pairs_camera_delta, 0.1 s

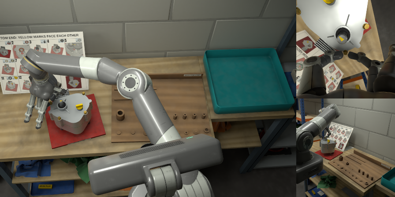R -426 17 1486, -4 54 84, -44 74 -50, 12, tips 0 -19 158, 30 124 157, 0 17 160, -30 121 160. Base. Camera 1441, 4 -54 -84

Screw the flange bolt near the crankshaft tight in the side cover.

position x=+1 y=+0 z=+1 rotation rx=+1.0 ry=-12.8 rz=-19.7 grip=+1 thumb thumb_x=+0 thumb_y=+0 thumb_z=+0 index index_x=+0 index_y=+1 index_z=-1 middle middle_x=+0 middle_y=+0 middle_z=+0 ring ring_x=+0 ring_y=+3 ring_z=-3 | base forward=+0 left=+0 turn_left=+0.0
